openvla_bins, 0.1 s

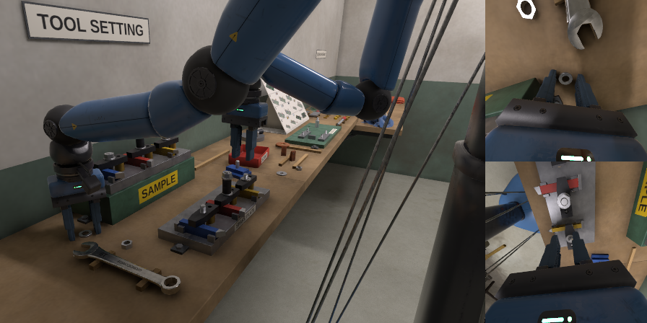R 1 -19 761, -5 95 32, -90 -18 40, 26. L -331 143 664, -2 94 33, -83 16 -53, 38. Base. Camera 375, 3 -94 -33

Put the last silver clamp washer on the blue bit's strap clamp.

140 125 145 129 113 121 71 128 128 129 128 128 128 55 128 128 128
